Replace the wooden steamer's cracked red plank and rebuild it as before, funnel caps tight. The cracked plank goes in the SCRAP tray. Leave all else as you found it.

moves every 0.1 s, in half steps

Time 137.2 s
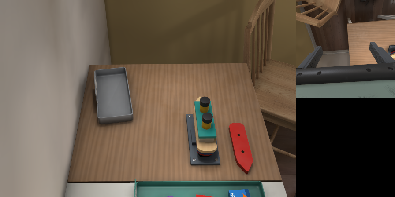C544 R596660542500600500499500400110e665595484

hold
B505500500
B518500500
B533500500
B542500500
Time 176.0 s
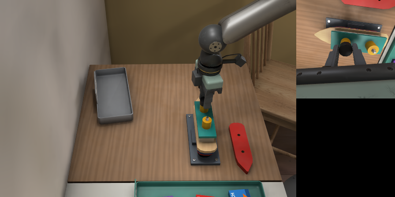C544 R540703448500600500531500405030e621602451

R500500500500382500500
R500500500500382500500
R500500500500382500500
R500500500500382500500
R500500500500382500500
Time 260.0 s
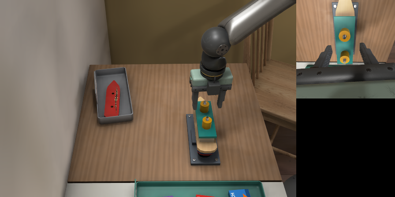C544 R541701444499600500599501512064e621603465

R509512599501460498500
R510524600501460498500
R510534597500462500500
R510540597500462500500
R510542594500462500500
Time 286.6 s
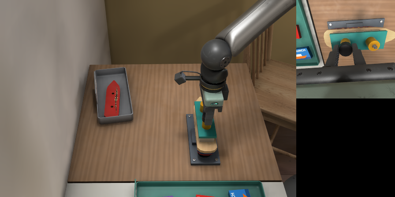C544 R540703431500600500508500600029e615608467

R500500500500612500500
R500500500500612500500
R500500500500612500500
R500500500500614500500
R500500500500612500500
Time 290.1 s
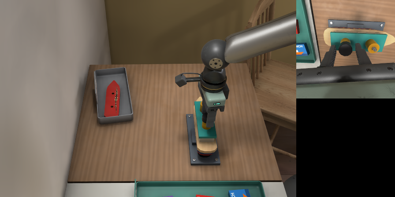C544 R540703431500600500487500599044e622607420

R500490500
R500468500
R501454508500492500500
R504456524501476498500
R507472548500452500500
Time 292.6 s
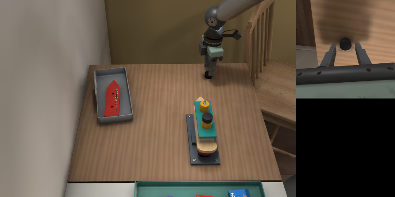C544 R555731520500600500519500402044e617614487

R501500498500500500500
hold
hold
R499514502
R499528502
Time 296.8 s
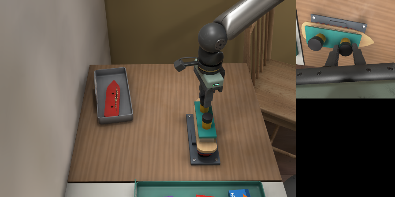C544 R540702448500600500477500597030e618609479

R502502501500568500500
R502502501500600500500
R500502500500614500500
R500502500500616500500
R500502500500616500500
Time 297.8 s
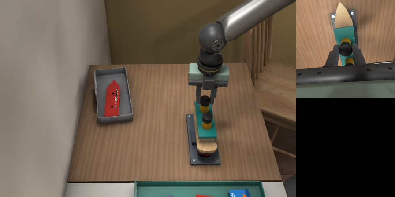C544 R540702448500600500598500481030e620603462

R500502500500616500500
R500502500500616500500
R500502500500616500500
R500504500500616500500
R500504500500616500500
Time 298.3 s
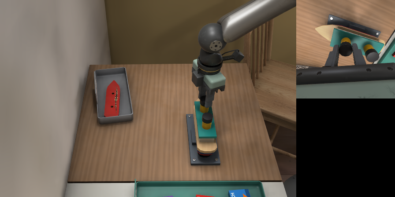C544 R541702448500600500528500404030e620602454

R500504500500616500500
R500504500500616500500
R500504500500616500500
R500504500500616500500
R500504500500616500500
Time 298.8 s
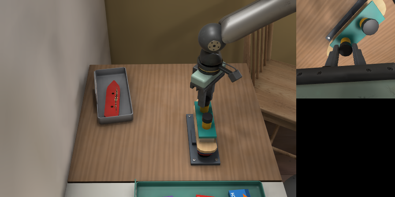C544 R540702448500600500434500424030e621602446

R499504502500616500500
R500504500500616500500e500504479
R500504500500616500500
R502504501500616500500
R502504501500616500500
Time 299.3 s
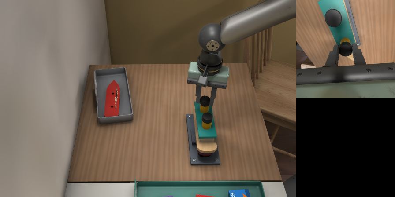C544 R540702448500600500406500535030e621603439

R502504501500614500500
R502504501500616500500
R502504501501616498500
R502504501501616498500
R502504501500608500500e495516454
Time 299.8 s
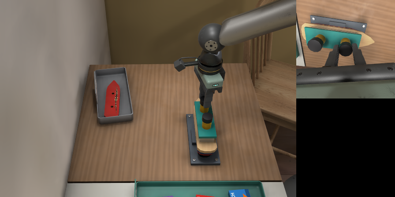C544 R540703448500600500478500598030e620605430

R502504501500566500500
R502504501500522500500
R502504501498504499500
hold
hold
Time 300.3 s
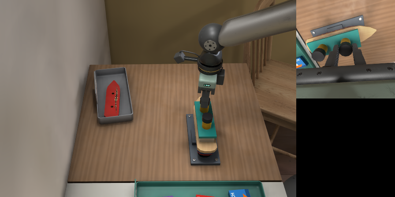C544 R540703448499600500519500598030e620607425

R502504501500486500510
R502504501500466500508
R500502500498432499500
R500500500498404499500
R500500500500390500500
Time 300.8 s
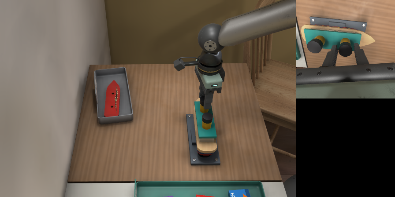C544 R540703448500600499472501596038e620605430

R501500498500388500500
R500500500500388500500
R500498500500388500500
R500498500500388500500
R500500500500388500500
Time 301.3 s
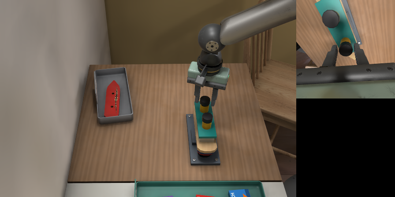C544 R540703448500600500402500522038e620603438

R500500500500388500500
R500500500500388500500
R500500500500388500500
R500500500500388500500
R500500500500388500500
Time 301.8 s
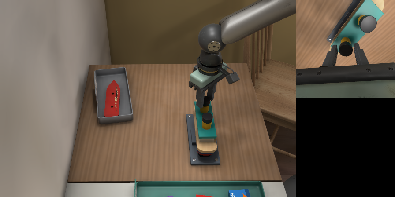C544 R540703448500600500434500425038e621602446

R500500500500388500500
R500500500500388500500
R500500500500388500500
R500500500500388500500
R500500500500388500500
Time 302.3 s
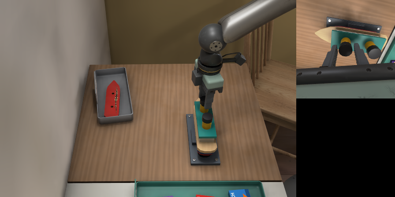C544 R540703448500600500534500406038e621602453

R500500500500388500500
R500500500500388500500
R500500500500388500500
R500500500500388500500
R500500500500388500500
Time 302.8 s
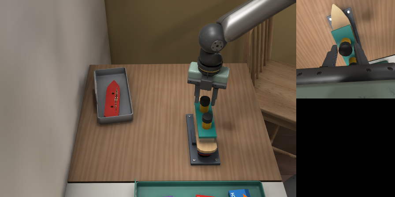C544 R540703448500600500599500485038e620603461

R500500500500388500500
R500500500500388500500
R500500500500388500500
R500500500500388500500
R500500500500388500500
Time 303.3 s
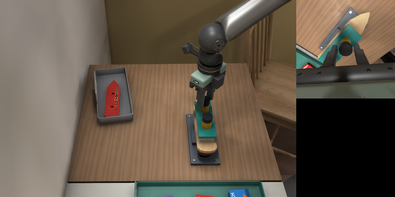C544 R540703448500600500561500579038e619605470

R500502500500388500500
R500500500500396500500
R500500500500436500500
R500500500500478500500
R500500500
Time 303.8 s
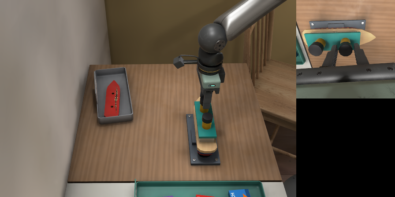C544 R540703448500600500494500600038e618608476

hold
hold
hold
R500500500500514500462
R500500500500534500500
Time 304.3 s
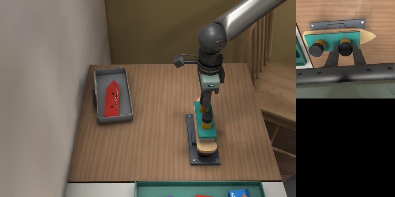C544 R540703448500600500502500600030e618608475

R500500500500568500500
R500500500500600500500
R500500500500614500500
R500500500500618500500
R500500500500618500500
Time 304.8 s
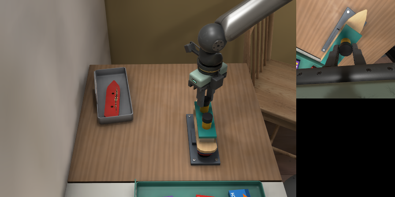C544 R540703448500600500584500555030e619605468

R500500500500618500500
R500500500500618500500
R500500500502618501500
R500500500502618501500
R500500500500618500500
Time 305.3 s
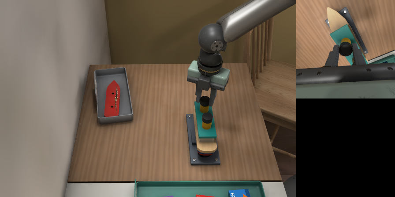C544 R540703448500600500591500458030e620603459

R500500500500618500500
R500500500500618500500
R500500500500618500500
R500500500500618500500
R500500500500618500500
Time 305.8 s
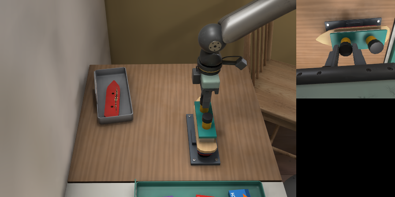C544 R540703448500600500490500400030e621602451

R500500500500618500500
R500500500500618500500
R500500500500618500500
R500500500500618500500
R500500500500618500500
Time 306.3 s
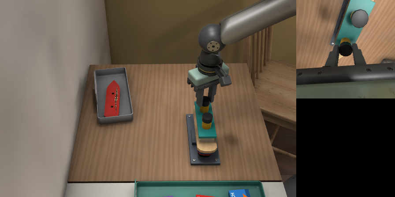C544 R540703448500600500406500466030e621602442

R500500500500616500500
R500500500500618500500
R502500501500618500500
R502502501500618500500
R502502501500618500500
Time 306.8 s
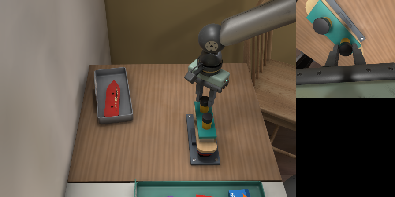C544 R540703448500600500421500561030e620604434

R500502500500618500500
R500502500500618500500
R500502500500610500500
R502500501500568500500
R502500501500524500500
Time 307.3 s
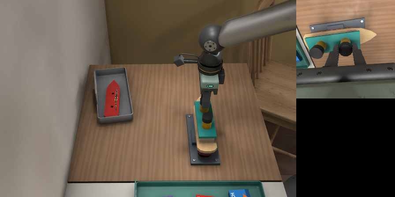C544 R540703448500600500505500600030e620607426

hold
hold
R500500500500486500510
R500500500500466500508
R500500500500430500500
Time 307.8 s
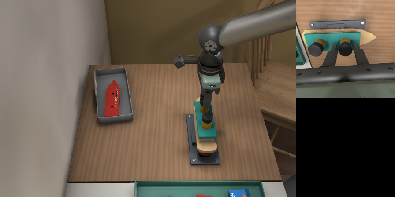C544 R540703448500600500488500599038e620606427

R500500500500398500500
R502500501500386500500
R500500500500382500500
R500500500500382500500
R500500500500382500500
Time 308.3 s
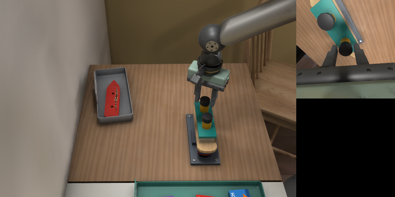C544 R540703448500600500411500545038e620603436

R500500500500382500500
R500500500500382500500
R500498500500382500500
R500500500500382500500
R500500500500382500500
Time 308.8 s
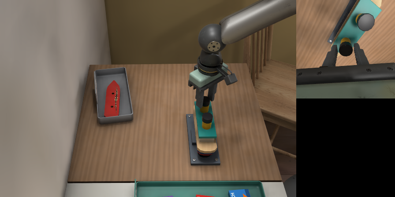C544 R540703448500600500428500431038e621602444

R500500500500384500500
R500500500500384500500
R500500500500382500500
R500500500500382500500
R500500500500382500500
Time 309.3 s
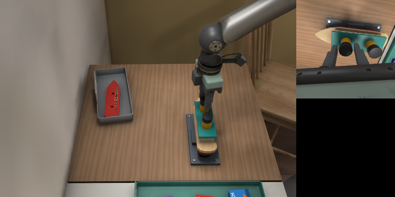C544 R541703448500600500531500405038e621602452

R500500500500382500500
R500500500500382500500
R500502500500382500500
R500502500500382500500
R500500500502382501500
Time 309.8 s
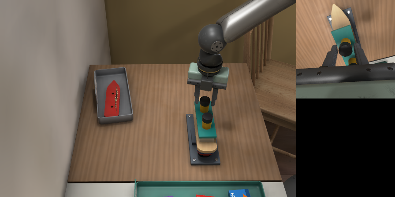C544 R540703448500600500597500476038e620603460

R500498500502382501500
R500500500500382500500
R500500500500382500500
R500500500500382500500
R500500500500382500500
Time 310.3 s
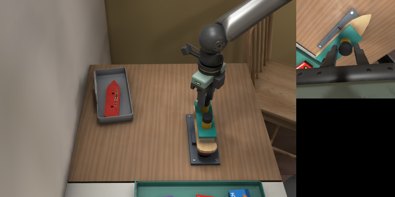C544 R541703448500600500555500584038e619605469

R499502502500384500500
R500500500500392500500
R500500500500432500500
R500500500500476500500
hold
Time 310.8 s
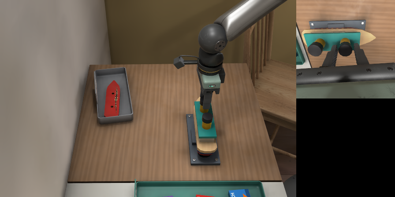C544 R540703448500600500494500600038e619607475

hold
R500500500500514500462
R500500500500534500500
R501500498500568500500
R500500500500600500500
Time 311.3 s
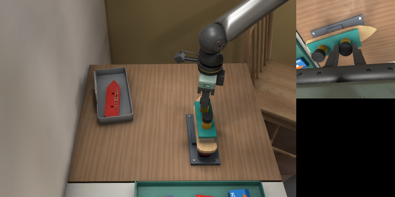C544 R540703448500600500531500595030e619606473

R500500500500616500500
R500500500500618500500
R500500500500618500500
R500500500500618500500
R500500500500618500500
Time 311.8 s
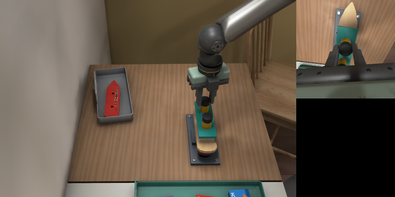C544 R540703448500600500599500513030e620604464

R500500500500618500500
R500500500500618500500
R502500501500618500500
R502500501500618500500
R502500501500618500500
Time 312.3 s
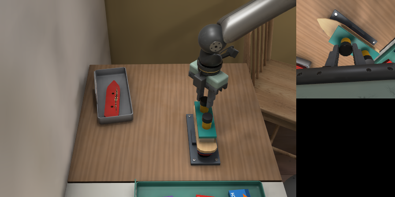C544 R540703448500600500555500416030e620602455

R502500501500618500500
R502500501500618500500
R502500501500618500500
R502500501500618500500
R502500501500618500500
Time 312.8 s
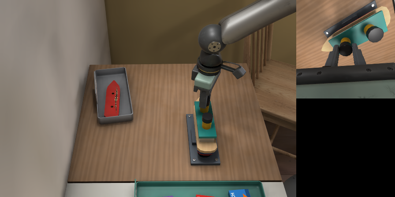C544 R540703448500600500448500415030e621602447

R502500501500618500500
R500500500500618500500
R500500500500618500500
R500500500500616500500
R500500500500618500500
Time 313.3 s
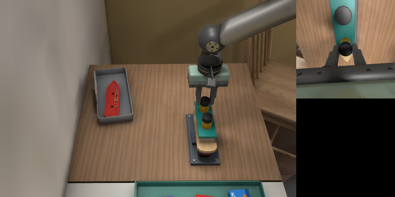C544 R540703448500600500400500498030e620603439

R500500500500618500500
R500500500500618500500
R500500500500618500500
R500500500500618500500
R500500500500618500500
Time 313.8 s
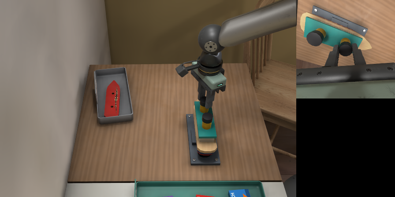C544 R540703448500600500466500594030e620605430

R500500500500610500500
R500500500500568500500
R500500500500524500500
hold
hold
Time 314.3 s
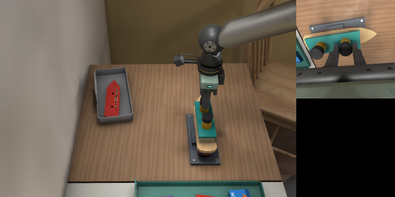C544 R540703448500600500507500600030e620607425

R500500500500486500510
R500500500500466500508
R500500500500432500500
R500500500500402500500
R500500500500390500500
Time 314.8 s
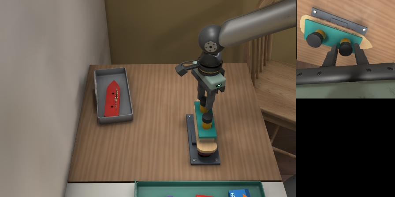C544 R540703448500600500450500587038e620605429

R500500500500386500500
R500500500500386500500
R500500500500386500500
R500500500500386500500
R500500500498386499500
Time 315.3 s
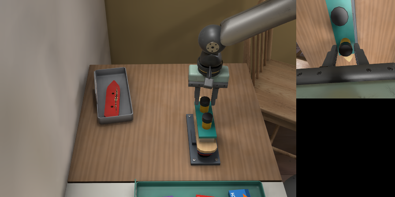C544 R540703448500600500400500496038e620603438

R500500500500386500500
R500500500500386500500
R500500500500386500500
R499500502500386500500
R502500501500386500500
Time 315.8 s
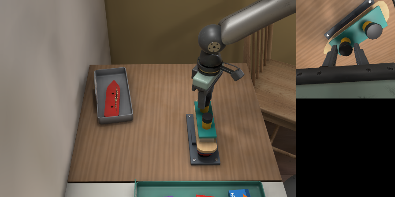C544 R540703448500600500457500410038e620602446

R500500500500386500500
R500500500500386500500
R500500500500386500500
R502500501500386500500
R500500500500386500500
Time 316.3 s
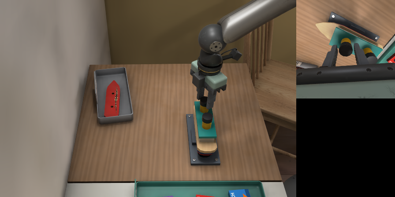C544 R540703448500600500560500420038e620602454

R500500500500386500500
R500500500500386500500
R500500500502386501500
R500500500502386501500
R500500500500386500500
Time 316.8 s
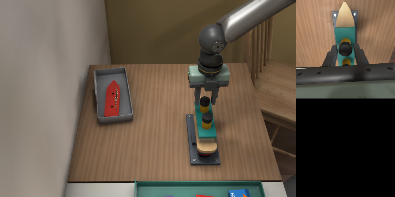C544 R541703448500600500599500516038e620603462

R500500500500386500500
R500500500500386500500
R500500500500386500500
R500500500500386500500
R500500500500386500500
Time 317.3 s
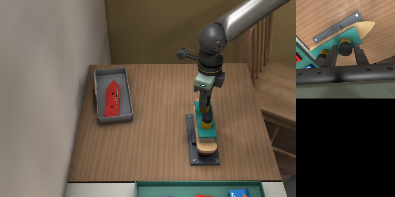C544 R541703448500600500532500595038e619606471

R500500500500386500500
R500502500500394500500e493526552
R500500500500436500500
R499500502500478500500
hold
